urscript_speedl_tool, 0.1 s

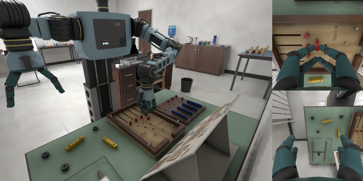R -317 177 382, 0 100 0, 74 0 67, 112, tips 19 -66 131, 19 66 131, -19 66 131, -19 -66 131. L 46 391 600, 0 100 1, 67 0 -75, 7, tips 19 11 130, 19 -13 131, -19 -5 128, -19 6 128. Base. Camera 1256, -1 41 91, 100 2 0

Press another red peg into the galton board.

speedl(in_tool([0.000, 0.000, 0.000, 0.00, 0.00, 0.00]), a=5) # right
rq_move(0) # right
set_thumb([0.000, 0.000, 0.000]) # right
set_index([0.000, 0.000, 0.000]) # right
set_middle([0.000, 0.000, 0.000]) # right
set_ring([0.000, 0.000, 0.000]) # right
speedl(in_tool([-0.025, -0.001, 0.080, 0.03, 0.01, -0.05]), a=5) # left
rq_move(255) # left
set_thumb([0.000, 0.000, 0.000]) # left
set_index([0.000, 0.000, 0.000]) # left
set_middle([0.000, 0.000, 0.000]) # left
set_ring([0.000, 0.000, 0.000]) # left
set_base([0.000, 0.000, 0.00])
